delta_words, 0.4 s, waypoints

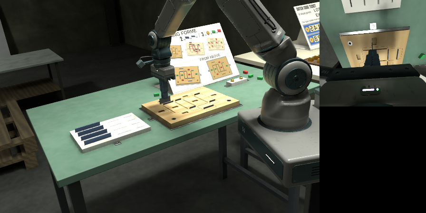R -22 428 1151, -1 100 0, -49 0 87, 1. Base. Camera 517, -4 38 92, 100 10 0

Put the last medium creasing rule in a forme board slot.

R right 103 down 7 away 22 tipaway 0 close 1 B500500500
